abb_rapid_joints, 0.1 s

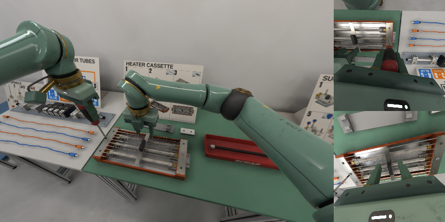R joints 91 5 -79 90 -142 123 58, 453 41 102, 1 1 -100, -30 -95 -1, 46. L joints 105 45 -79 106 145 -130 -102, 476 212 200, 0 0 -100, 52 85 0, 29. Torso joints 281. Base. Head -8 43. Camera 172 -11 471, 73 -10 -68, -13 -99 0
T_ROB_R: MoveAbsJ [91.0,4.9,-79.4,90.1,-142.0,123.4,58.4], vmax, fine, tool0;
T_ROB_R: g_MoveTo 45.6;
T_ROB_L: MoveAbsJ [105.5,45.4,-79.0,105.9,145.4,-130.4,-102.3], vmax, fine, tool0;
T_ROB_L: g_MoveTo 29.1;
Set_torso [280.7];
Set_base [0.0,0.0,0.0];
Set_head [-7.6,42.7];

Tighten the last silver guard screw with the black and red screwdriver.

T_ROB_L: MoveAbsJ [110.9,46.1,-85.9,106.4,143.6,-123.6,-77.5], vmax, fine, tool0;
T_ROB_L: g_MoveTo 0.1;
Set_base [-0.1,-0.1,0.0];
Set_head [-7.4,42.8];
